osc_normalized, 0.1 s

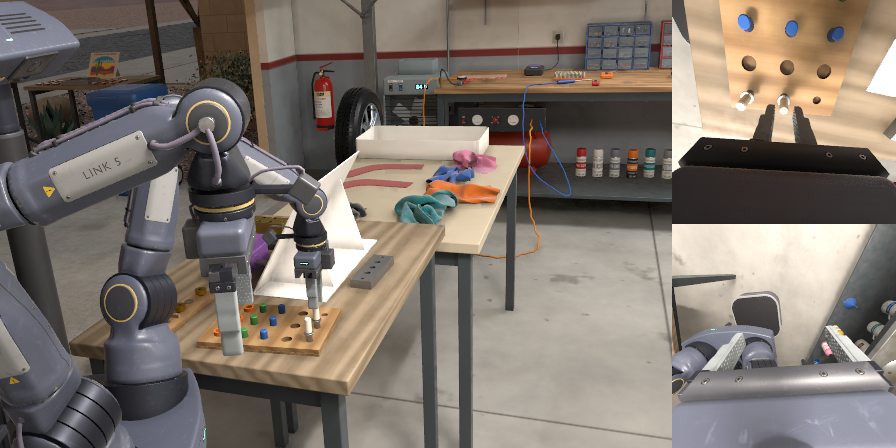R 320 -306 378, 0 0 -100, 0 -100 0, 110. L 383 358 82, 0 0 -100, 26 97 0, 24. Base. Camera 432 -1011 723, 0 94 -33, 100 -3 -6

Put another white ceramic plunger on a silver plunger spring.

[0.000, 0.000, 0.000, 0.000, 0.000, 0.000, -1.00, -0.003, -0.002, -0.020, 0.000, 0.000, 0.000, 0.55, 0.000, 0.000, 0.000]
